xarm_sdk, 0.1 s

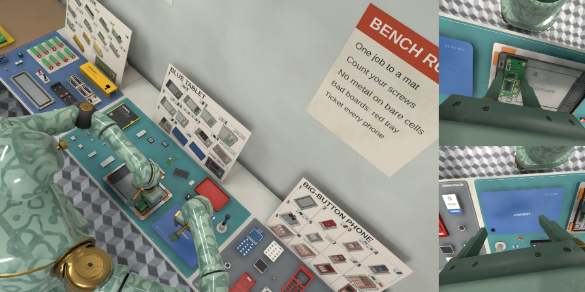R 405 -290 86, 0 0 -100, -17 99 0, 110. L 394 -74 27, -1 0 -100, 1 100 0, 37. Base. Camera 57 -499 1282, 48 27 -84, 68 -72 15
right.set_servo_cartesian([404.8, -290.2, 85.6, -179.9, -0.2, -170.5])
right.set_gripper_position(850)
left.set_servo_cartesian([394.0, -74.0, 27.0, -179.9, -0.4, 179.4])
left.set_gripper_position(287)
base.move(0.0, 0.0, 0.0)

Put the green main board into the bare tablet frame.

right.set_servo_cartesian([404.8, -290.1, 85.6, -179.9, -0.2, -170.5])
left.set_servo_cartesian([393.2, -74.6, 24.5, -179.9, -0.3, 179.4])
left.set_gripper_position(245)
base.move(0.1, -0.2, 0.0)
